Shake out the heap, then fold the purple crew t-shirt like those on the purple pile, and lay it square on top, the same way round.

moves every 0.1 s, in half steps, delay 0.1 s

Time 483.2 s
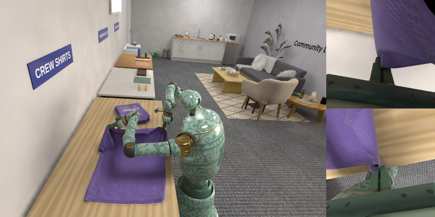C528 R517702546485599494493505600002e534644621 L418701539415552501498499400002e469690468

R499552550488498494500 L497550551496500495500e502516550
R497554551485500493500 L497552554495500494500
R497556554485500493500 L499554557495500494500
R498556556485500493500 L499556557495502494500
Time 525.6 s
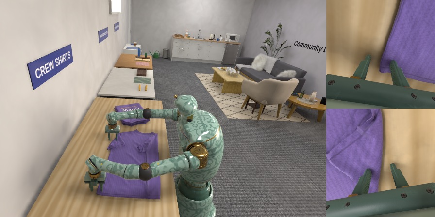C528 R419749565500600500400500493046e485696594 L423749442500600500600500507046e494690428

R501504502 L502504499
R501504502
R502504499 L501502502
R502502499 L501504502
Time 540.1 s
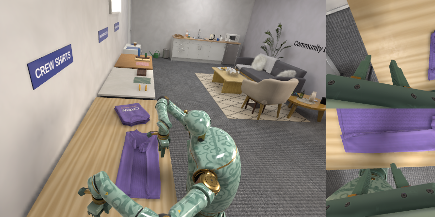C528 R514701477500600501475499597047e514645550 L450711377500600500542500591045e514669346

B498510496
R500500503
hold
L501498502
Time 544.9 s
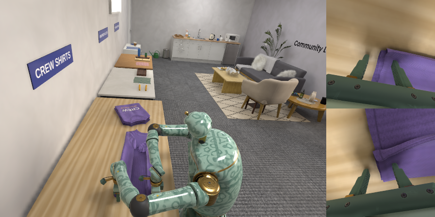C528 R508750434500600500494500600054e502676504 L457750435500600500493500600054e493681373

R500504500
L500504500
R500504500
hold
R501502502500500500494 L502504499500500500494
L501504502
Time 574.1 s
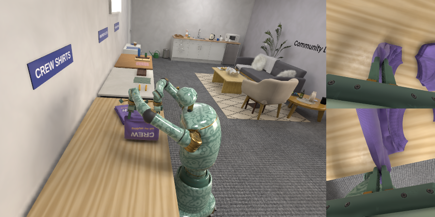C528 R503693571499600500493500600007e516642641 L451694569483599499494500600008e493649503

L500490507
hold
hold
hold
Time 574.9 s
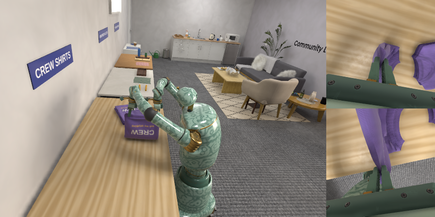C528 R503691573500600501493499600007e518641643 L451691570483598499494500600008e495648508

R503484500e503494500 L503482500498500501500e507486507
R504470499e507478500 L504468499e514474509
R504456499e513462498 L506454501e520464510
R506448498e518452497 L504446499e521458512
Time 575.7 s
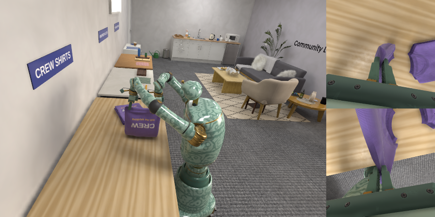C528 R503675573500600501493499600007e523628642 L452675570482598499494500600008e501636512

R502464499e510468497 L502466499e514472512
R500468500e508470497 L500468500e514476512
R502468499e508468497 L500466500e514474517
R502464499e509466496 L500464500e516472518
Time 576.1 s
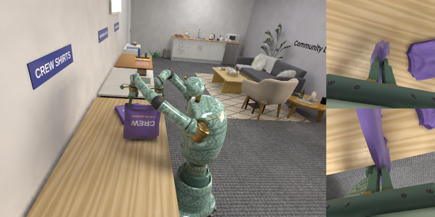C528 R503668573499600501493499600007e526621641 L452668570482598499494500600008e505630514

R502464499e509466496 L502464499e514472517
R500466500e508468497 L502466499e516476518
R500470500e506470498 L500470500e517478520
R500470500499500498500e506470498 L500470500e516480523
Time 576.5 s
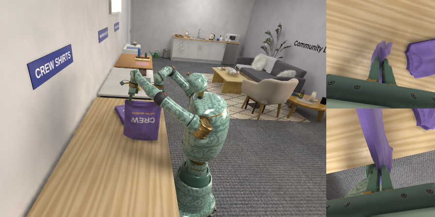C528 R503661573499600501493499600007e527614640 L452661570482598499494500600008e508625518

R500472500e505470496 L500470500e516480523
R500472500e503472498 L500474500500500500500e519482526
R500480500e500476497 L500482500e518482524
R500490500500500500500e499488498 L500492500e511492515
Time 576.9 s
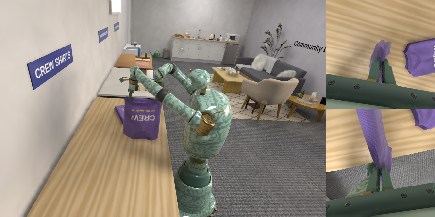C528 R503655573500600500493500600007e529608640 L451655570483598499494500600008e512620522

Le500498507
hold
hold
hold
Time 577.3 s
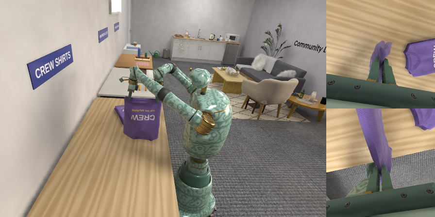C528 R502655573500600500493500600007e529607640 L451656570483598498494501600008e513620524

R504498499
hold
hold
hold
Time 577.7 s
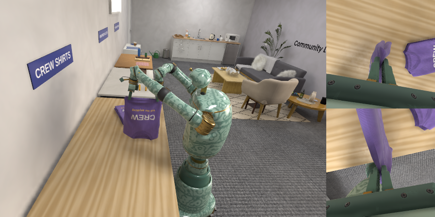C528 R503655573500600500493500600007e529607640 L451655570482598499494500600008e513619524

hold
hold
L500498500
hold
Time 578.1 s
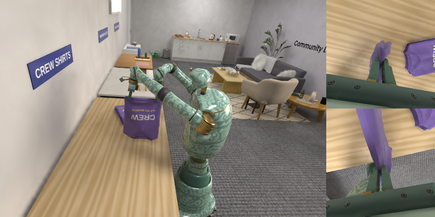C528 R503655573500600500493500600007e529607640 L451655570482598499494500600008e513619523

R502498499
hold
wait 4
R502498499 L500498497
R502498496 L501498494 B500499499
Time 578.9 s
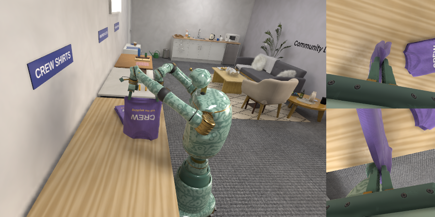C528 R503655573500600500493500600007e529607640 L451655571482598499494500600008e513619524

R503498490 L502498489 B501497499
R503498488 L502498486500498500500 B501496498
R502498486 L502498482 B502495497
R502500482500498500500 L504500478500498500500 B502494496
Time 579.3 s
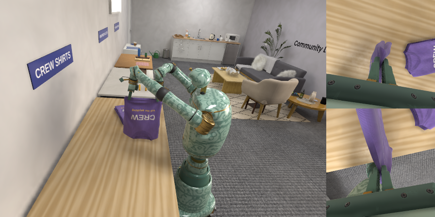C528 R503655573500600500494500600007e528607640 L451655570482598499494500600008e511617521

R502498476 L505498472 B503492495
R503498473500498500500 L505500469500498500500 B503491494
R505498472500498500500 L504498468500496500500 B503490494
R505500469500496500500 L503498463 B503489494
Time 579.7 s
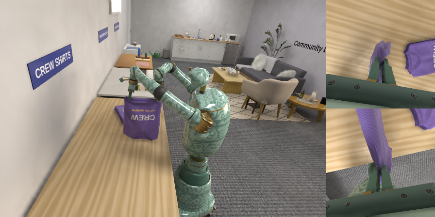C528 R502655573500600500494500600007e527606640 L451655570482598499494500600008e507614516

R506498464 L505498459499498498500 B504488493
R505498462500498500500 L506500457499496498500 B504487492
R505500462500496500500 L506500454 B504486492
R506500461 L505498452500496500500 B504485491
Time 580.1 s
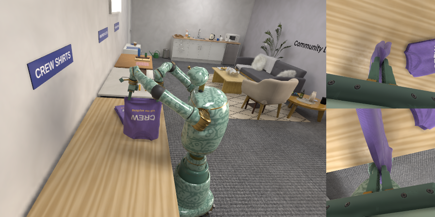C528 R503655573500600501494499600007e526605640 L451656570482598498493501600008e503611513

R507498455500496500500 L507498451502496499500 B505485491
R504498455500496500500 L507500448500496500500 B505485491
R504500455500496500500 L505500445500496500500 B505484490
R506500454498496501500 L505498445500496500500 B505484490
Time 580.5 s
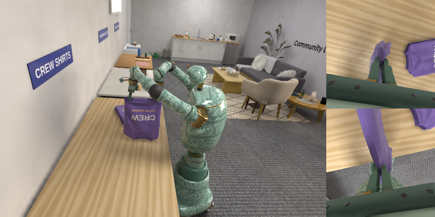C528 R502655573500600501493499600007e525604640 L451656569482598498493500600008e500609510

R506498454498496501500 L509498447499496498500 B505484490
R506498454500496500500e490504458 L507498445499496498500 B505483490
R507498451500496500500 L506498444500496500500 B505483490
R506498454 L506498447500496500500 B505484490
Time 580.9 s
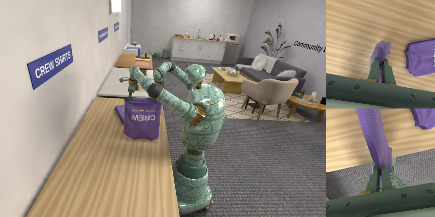C528 R503655573500600501493499600007e525604641 L451655570483598498493500600008e498608508

R506500454500496500500 L507500448500496500500 B505484490
R504500455500496500500 L507500448500496500500 B505484491
R506498457498496501500 L505498449500496500500 B505485491
R505498459498496501500 L505498452499496498500 B505485491
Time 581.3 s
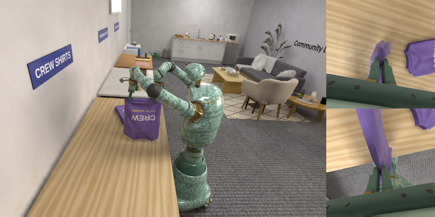C528 R503655573500600501493499600007e525604640 L451655569482598499493500600008e497608507

R505498459500496500500 L505498452499496498500 B504486491
R505500462 L506500457500496500500 B504486492
R506500464500498500500 L507498458 B504488492
R504498465498496501500 L506498461500498500500 B504488493
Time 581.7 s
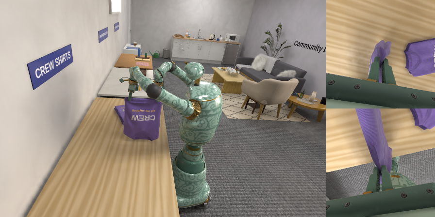C528 R503655573500600501494499600007e526604640 L451655570482598499493500600008e497608507

R502498469 L504498465 B503489494
R505500472500498500500 L503498470500496500500 B503490494
R505498476500498500500 L503498473 B503492495
R505498479 L504500475 B502493496
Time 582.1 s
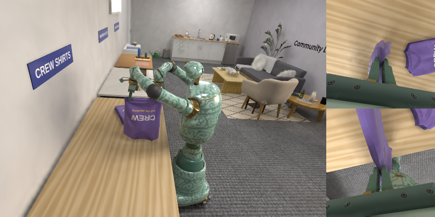C528 R503655573500600501493499600007e527605640 L451655570482598499493500600008e497608507

R502500482 L502500479 B502494496
R502500486500498500500 L504498485500498500500 B502495497
R501498492 L503498490 B501496498
R501498494 L500498493
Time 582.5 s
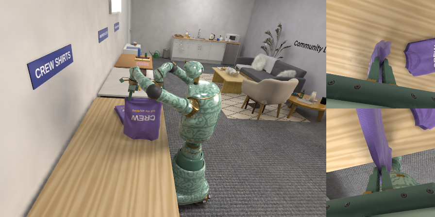C528 R503655573500600500493500600007e528605640 L451655570482598499493500600008e497609507

L502498496
hold
R502500499
hold
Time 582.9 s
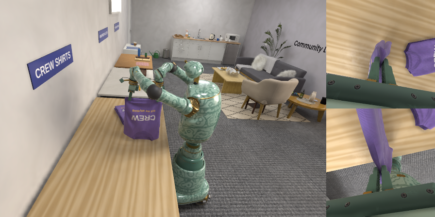C528 R503655572500600500493500600007e528605639 L451655569482598499493500600008e497609507

hold
hold
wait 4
B500499500
B503491500
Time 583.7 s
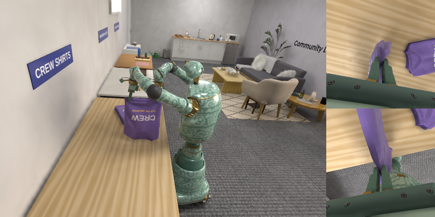C528 R503655572500600500493500600007e528605639 L451655569482598499493500600008e497609507

B508477500
B514462499
B517452499
B518448499
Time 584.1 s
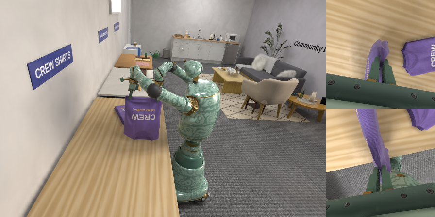C528 R502655581500600501493499600007e528605648 L451655578482598499493500600008e497609516

B517450500
B515458500
B511470499
B505485499
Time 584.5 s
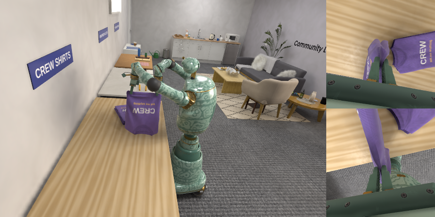C528 R501655604500600500493500600007e526605670 L450655601482598498493500600008e495609539

hold
hold
hold
hold
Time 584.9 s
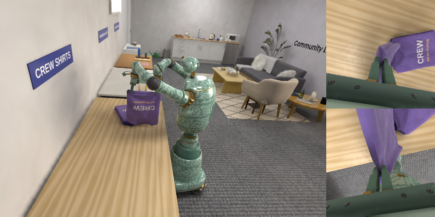C528 R501655607500600500493500600007e526605675 L449655605482598499494500600008e495609543

hold
hold
hold
hold
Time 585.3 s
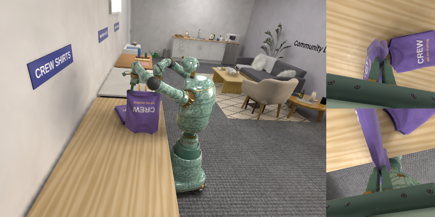C528 R501655608500600500494500600007e526605675 L449655605482598499494500600008e495609543

hold
hold
hold
hold
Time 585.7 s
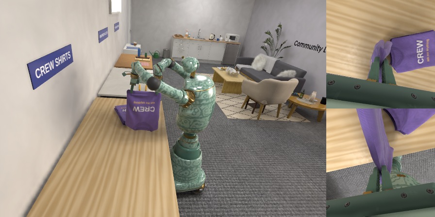C528 R501655608500600500494500600007e526605674 L449655605482598499494500600008e495609543

hold
hold
R500498507500496500500 L502498499500496500500
R498496514500492500500 L503496498500490500500
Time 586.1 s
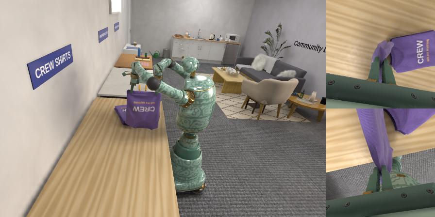C528 R501655608500600500494500600007e526605674 L449655605482598499494500600008e495609543

R498496521500488500500 L503494498500488500500
R498496524500484500500 L504494499500486500500
R497494527500482500500 L505494496500482500500
R497492527500482500500 L505494496500482500500
